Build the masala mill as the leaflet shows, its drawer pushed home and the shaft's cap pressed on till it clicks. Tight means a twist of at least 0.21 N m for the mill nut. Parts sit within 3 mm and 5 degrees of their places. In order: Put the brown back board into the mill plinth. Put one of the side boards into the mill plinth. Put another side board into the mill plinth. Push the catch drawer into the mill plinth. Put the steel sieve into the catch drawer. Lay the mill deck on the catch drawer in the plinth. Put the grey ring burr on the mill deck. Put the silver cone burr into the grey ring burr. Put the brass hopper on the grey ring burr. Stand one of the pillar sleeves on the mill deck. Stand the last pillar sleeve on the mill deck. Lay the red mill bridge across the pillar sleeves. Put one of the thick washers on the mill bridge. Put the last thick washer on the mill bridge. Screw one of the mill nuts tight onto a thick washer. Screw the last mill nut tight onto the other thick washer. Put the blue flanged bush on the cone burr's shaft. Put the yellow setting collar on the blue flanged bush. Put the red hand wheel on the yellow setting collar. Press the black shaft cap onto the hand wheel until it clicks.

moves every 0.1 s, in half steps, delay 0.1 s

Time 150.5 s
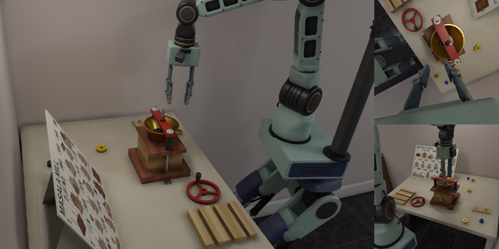C530 R509644533499600500401499487045e591543523

R511586597
R512586599
R512584599501500502500
R512580592
R510576583501498502500
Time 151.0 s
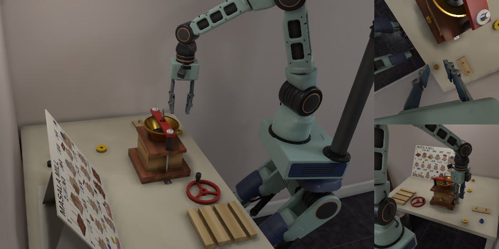C530 R513668559500600500401500486045e576548523

R507570562
R505562539
R502546516e466518501
R499532506
R500516500
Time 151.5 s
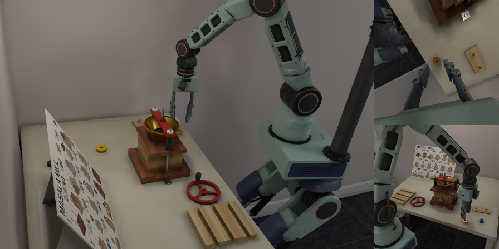C530 R514683569499600500401500485045e564554526

hold
R500500500
hold
hold
R502516499
R502534499
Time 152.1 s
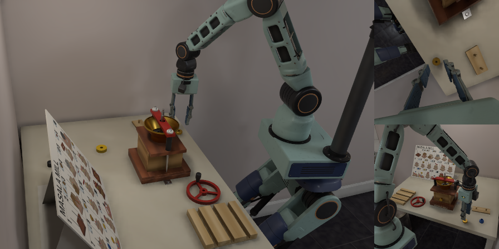C530 R514683569499600500401499485045e563555526

R500542500
R500540500
R500534500
R500524500
hold
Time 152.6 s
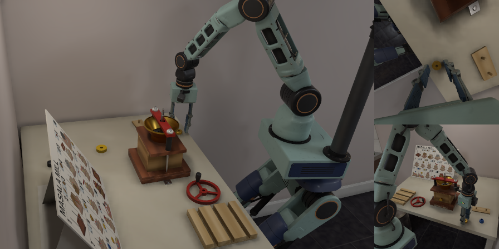C530 R514694569500600500401500485045e557559528

hold
hold
R500500500500500500472
hold
hold
